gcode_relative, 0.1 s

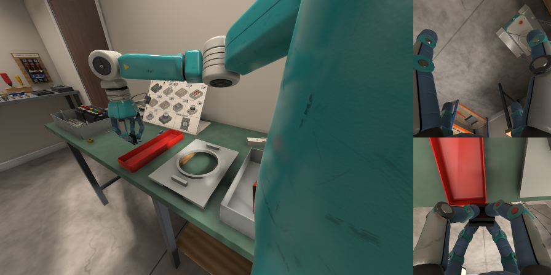R 545 -303 137, 1 1 -100, -65 76 0, 17, tips 0 -14 120, 15 0 122, 0 16 122, -15 0 122. L 495 218 447, 0 0 -100, 0 -100 0, 126, tips 0 73 123, 73 0 123, 0 -73 123, -73 0 123. Base. Head -60 30. Camera 122 -78 368, 43 -75 -50, -87 -50 0

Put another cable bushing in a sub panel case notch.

T1 G91 G1 X3.4 Y3.9 Z0.7 A-0.2 B0.2 C1.0 S2.2
